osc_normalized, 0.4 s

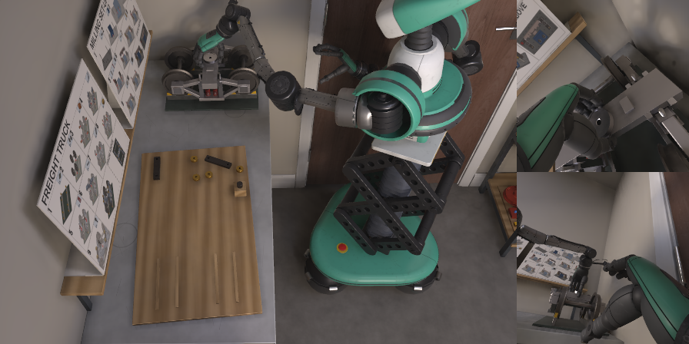R 364 -97 90, 70 69 -15, 29 -9 95, 96, tips 15 -12 123, 21 106 124, 4 106 125, -13 107 122, -28 104 102. L 694 99 126, -2 2 -100, -86 -51 1, 44, tips 15 -17 124, 20 -77 125, 4 -77 126, -13 -77 122, -28 -72 109. Base. Camera -150 1215 1299, 31 -52 -79, -87 -50 -1

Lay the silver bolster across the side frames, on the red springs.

[0.000, 0.000, 0.000, 0.000, 0.000, 0.000, -1.00, 0.000, 0.000, 0.000, 0.000, 0.000, 0.000, 0.000, 0.000, 0.000, 0.000, 0.000, 0.000, 0.000, 0.000, 0.000, 0.002, 0.003, -0.062, 0.000, 0.000, 0.000, 0.39, 0.000, 0.000, 0.000, 0.000, 0.000, 0.000, 0.000, 0.000, 0.000, 0.000, 0.000, 0.000, 0.000, 0.000, 0.000, 0.000, 0.000, 0.000]
